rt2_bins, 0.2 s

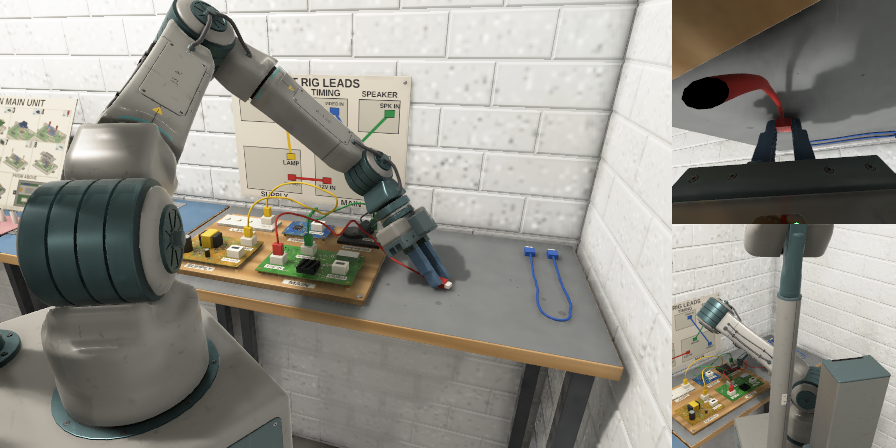R 547 -28 817, 13 -68 -72, 98 18 0, 18. Base. Camera -8 -413 1204, 59 70 -40, 76 -65 -1

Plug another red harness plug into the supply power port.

0 128 128 138 128 128 128 255 128 128 128
